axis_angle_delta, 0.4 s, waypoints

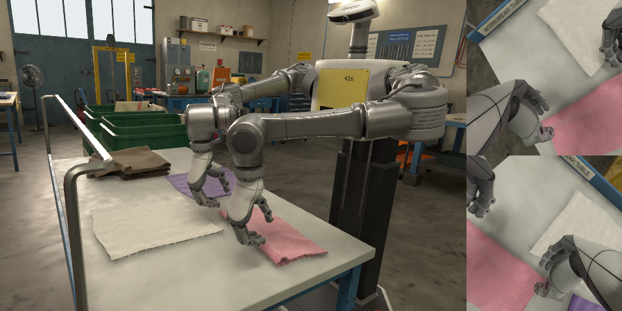R 649 46 892, -68 -1 -73, 73 0 -68, 33, tips 15 26 134, 25 76 135, 7 76 135, -11 76 131. L 657 245 891, -70 0 -72, -72 -1 70, 33, tips 15 -26 134, 25 -75 135, 7 -76 135, -11 -76 131. Base. Camera 1075 747 1236, -53 -80 -26, -84 54 4

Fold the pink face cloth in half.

right position: -3.6 0.1 0.4; rotation: 0.02 -1.00 -0.04 7.8; gripper: 3.3; thumb: 0.0 0.0 0.0; index: 0.0 0.0 0.0; middle: 0.0 0.0 0.0; ring: 0.0 0.0 0.0
left position: -0.9 0.0 0.5; rotation: -0.01 -1.00 -0.01 4.9; gripper: 3.3; thumb: 0.0 0.0 0.0; index: 0.0 0.0 0.0; middle: 0.0 0.0 0.0; ring: 0.0 0.0 0.0
